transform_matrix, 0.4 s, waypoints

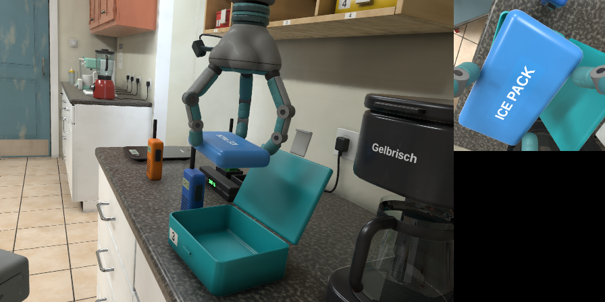R 436 376 218, 0 1 -100, 75 66 0, 112, tips 0 -72 179, 54 33 179, -54 32 179. Camera 597 -196 330, -29 93 -23, 94 32 10
matrix: -0.663 0.749 -0.003 0.436 0.749 0.663 0.009 0.376 0.008 0.003 -1.000 0.218; gripper: 0.112; thumb: 0.000 -0.072 0.179; index: 0.054 0.033 0.179; middle: -0.054 0.032 0.179

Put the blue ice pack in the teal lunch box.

matrix: -0.766 0.642 -0.001 0.448 0.642 0.766 -0.001 0.365 0.001 -0.001 -1.000 0.120; gripper: 0.097; thumb: 0.000 -0.058 0.179; index: 0.050 0.024 0.178; middle: -0.050 0.022 0.178
